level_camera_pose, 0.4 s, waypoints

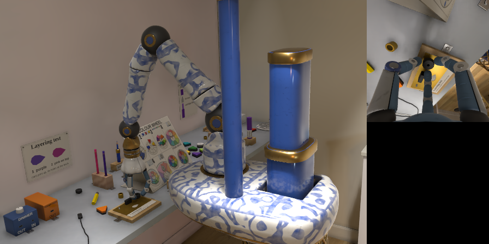R -213 604 1279, 0 100 0, 72 0 -69, 30, tips 0 -23 147, 20 12 147, -19 11 146. Base. Camera 644, -2 26 97, 100 6 0
R447651570500600500572500431030t500500500i500500500m500500500 B500500500

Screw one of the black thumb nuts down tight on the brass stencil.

R447651570500600500567500425022t500506500i496497500m504498500
